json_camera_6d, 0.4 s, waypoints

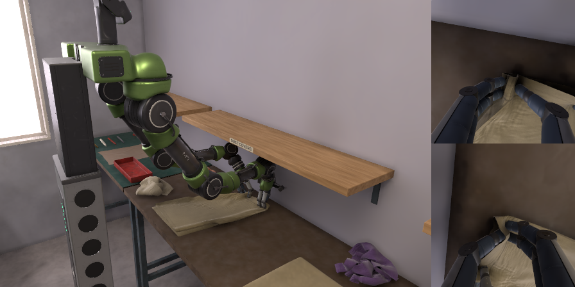R 230 290 1605, -9 93 35, -52 25 -82, 0, tips 0 0 143, 12 12 144, -12 11 146. L 150 254 1720, 18 89 42, 60 24 -76, 17, tips 0 29 146, 12 -5 147, -12 -6 147. Base. Camera 1607, 0 -94 -33
{"right": {"position": [0.230, 0.290, 1.605], "rotation": [0.850, 0.254, -0.462, -0.519, 0.251, -0.817], "gripper": 0.000, "thumb": [0.000, 0.000, 0.143], "index": [0.012, 0.012, 0.144], "middle": [-0.012, 0.011, 0.146]}, "left": {"position": [0.150, 0.254, 1.720], "rotation": [0.778, -0.388, 0.494, 0.604, 0.242, -0.760], "gripper": 0.017, "thumb": [0.000, 0.029, 0.146], "index": [0.012, -0.005, 0.147], "middle": [-0.012, -0.006, 0.147]}, "base": [0.000, 0.000, 0.000]}

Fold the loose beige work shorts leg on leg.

{"right": {"position": [0.226, 0.283, 1.600], "rotation": [0.853, 0.233, -0.467, -0.520, 0.298, -0.801], "gripper": 0.000, "thumb": [0.000, 0.018, 0.131], "index": [0.012, 0.002, 0.139], "middle": [-0.012, -0.008, 0.138]}, "left": {"position": [0.146, 0.247, 1.716], "rotation": [0.768, -0.440, 0.465, 0.603, 0.252, -0.757], "gripper": 0.000, "thumb": [0.000, 0.013, 0.141], "index": [0.012, 0.007, 0.141], "middle": [-0.012, 0.007, 0.141]}, "base": [0.000, 0.000, 0.000]}
